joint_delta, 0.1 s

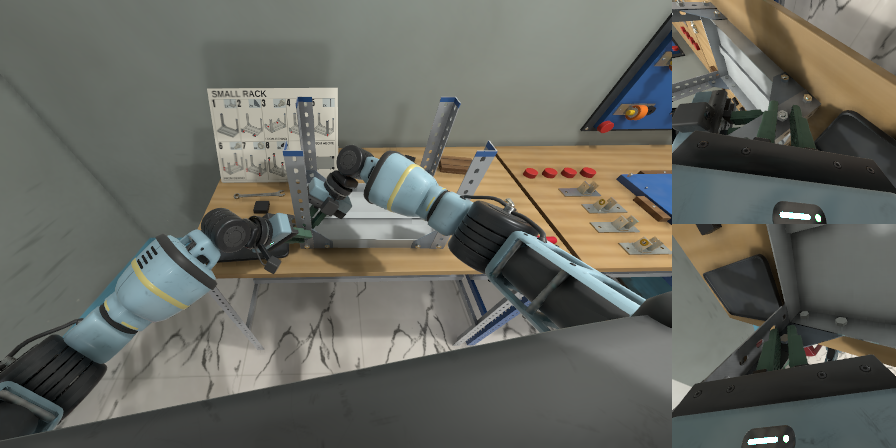R joints 81 12 -65 52 96 -74 -146, 577 -12 81, -13 62 -77, -14 -78 -61, 12. L joints 60 24 -56 91 61 -52 47, 545 2 75, 33 -68 -66, 13 72 -68, 18. Torso joints 478. Base. Head -10 49. Camera 140 -13 576, 65 -11 -75, -17 -99 0

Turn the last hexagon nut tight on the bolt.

R499499500499501501499488 L549478448514397406571484 B500500500 E499500
